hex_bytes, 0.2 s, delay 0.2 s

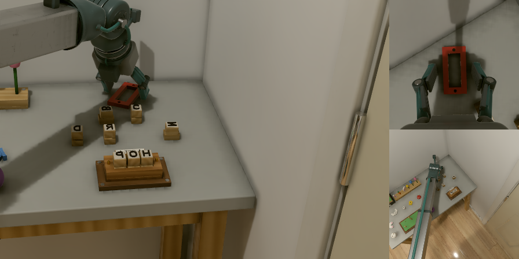R -93 585 1097, 14 87 48, 96 0 -28, 64. Camera 605, 4 52 85, 100 -7 0

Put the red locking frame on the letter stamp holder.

800800800800800800ADA
